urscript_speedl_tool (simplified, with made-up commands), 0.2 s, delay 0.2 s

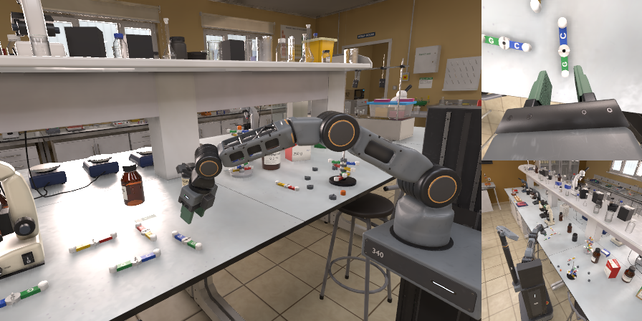R -158 355 742, -34 91 25, 58 -1 81, 40. Base. Camera 1369, -1 26 97, 100 5 0

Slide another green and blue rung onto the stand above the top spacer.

speedl(in_tool([-0.012, 0.002, 0.107, -0.08, 0.00, 0.18]), a=5)
rq_move(145)
set_base([0.000, 0.000, 0.00])
